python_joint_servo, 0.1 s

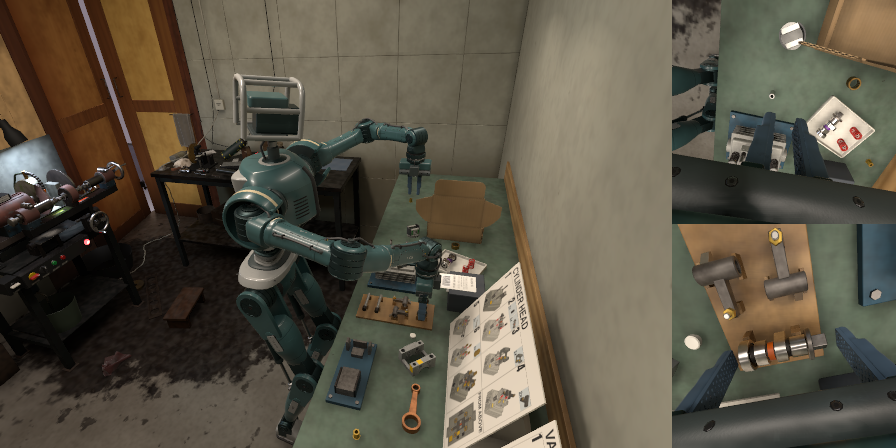R joints 87 21 -107 75 92 -72 -125, 526 -102 43, -1 -1 -100, 1 100 -1, 104. L joints 105 58 -93 103 100 -98 -45, 447 281 251, 0 -1 -100, 100 -1 0, 20. Torso joints 450. Base. Camera 552 -1034 882, -26 82 -51, 96 27 -6
right.servo_j([1.522, 0.363, -1.873, 1.315, 1.612, -1.259, -2.178])
right.gripper.move(0.104)
left.servo_j([1.841, 1.011, -1.619, 1.800, 1.754, -1.706, -0.780])
left.gripper.move(0.020)
torso.move(0.450)
base.move(0.000, 0.000, 0.000)

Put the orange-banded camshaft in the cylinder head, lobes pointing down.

right.gripper.move(0.064)
